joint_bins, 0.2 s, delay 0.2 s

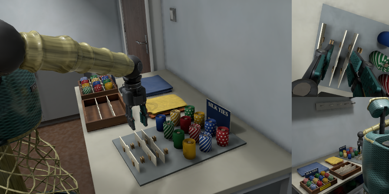R joints 120 45 51 116 103 67 -51, 664 -201 128, 0 -1 -100, 92 38 0, 40. Torso joints 636. Base. Camera 720 -1089 630, -1 91 -41, 100 -3 -9

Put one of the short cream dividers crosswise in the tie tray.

127 128 128 127 129 128 125 91 128 128 128 128
